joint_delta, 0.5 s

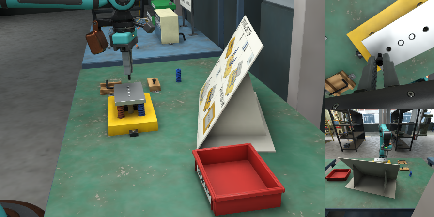R joints 20 -4 101 0 83 -159, 579 -192 135, 0 0 -100, -66 -75 0, 12. Camera 99 -1221 465, 46 80 -38, 85 -52 -6

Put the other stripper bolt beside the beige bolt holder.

R391566421501513855488
